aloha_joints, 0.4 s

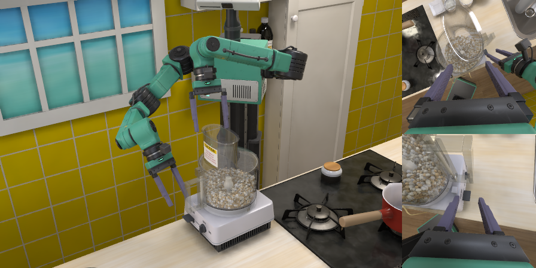R joints 62 23 -48 50 -102 70 -35, 620 -55 133, 27 51 -82, 76 -64 -15, 47. L joints 108 16 -81 73 -103 105 81, 510 28 331, 38 19 -90, 46 -89 0, 80. Torso joints 849. Camera 1640 323 897, -86 -25 -45, -26 96 -3
[1.884, 0.271, -1.418, 1.272, -1.801, 1.831, 1.407, 1.00, 1.083, 0.401, -0.844, 0.869, -1.786, 1.217, -0.615, 0.58, 0.849]

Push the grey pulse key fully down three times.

[2.206, 0.183, -1.583, 1.128, -1.491, 1.859, 1.370, 1.00, 1.197, 0.451, -0.804, 0.800, -1.744, 1.347, -0.679, 0.99, 0.848]
